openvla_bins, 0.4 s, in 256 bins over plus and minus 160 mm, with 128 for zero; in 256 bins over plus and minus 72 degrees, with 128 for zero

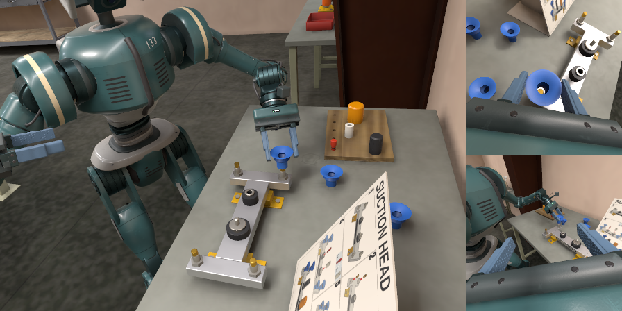R -340 -29 671, 83 -26 49, 55 23 -80, 110. L 121 -3 891, 12 97 -22, -99 13 4, 57. Base. Camera 1500, -13 -81 -57

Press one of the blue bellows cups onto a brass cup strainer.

128 128 128 128 128 128 255 130 144 139 128 128 128 106 128 128 128
